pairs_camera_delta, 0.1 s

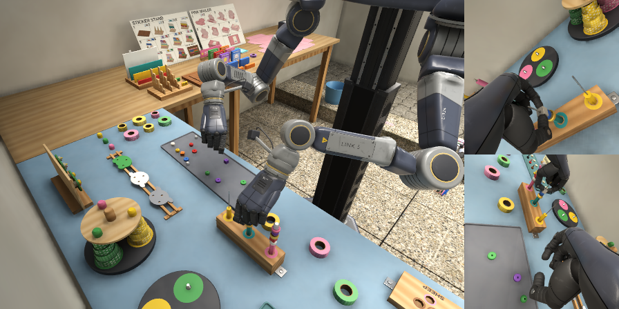R -37 -17 848, 0 80 60, 8 59 -80, 12, tips 17 28 106, 18 66 108, 7 43 74, -10 40 66, -21 39 59. L 44 159 669, -3 80 60, 72 -40 56, 3, tips 17 -33 106, 18 -59 108, 7 -44 66, -10 -41 59, -22 -41 54. Base. Camera 1444, 0 -79 -62

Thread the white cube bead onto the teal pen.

R: position x=-19 y=+20 z=+26 rotation rx=+0.0 ry=-1.2 rz=-1.0 grip=+1 thumb thumb_x=+0 thumb_y=+0 thumb_z=+0 index index_x=+0 index_y=+0 index_z=+0 middle middle_x=+0 middle_y=+0 middle_z=+0 ring ring_x=+0 ring_y=+1 ring_z=+0 little little_x=+0 little_y=+0 little_z=+0 | L: position x=+0 y=-1 z=+0 grip=+4 thumb thumb_x=+0 thumb_y=+4 thumb_z=+0 index index_x=+0 index_y=-3 index_z=-1 middle middle_x=+0 middle_y=+0 middle_z=+0 ring ring_x=+0 ring_y=+1 ring_z=+1 little little_x=+1 little_y=+1 little_z=+1 | base forward=+0 left=+0 turn_left=+0.0
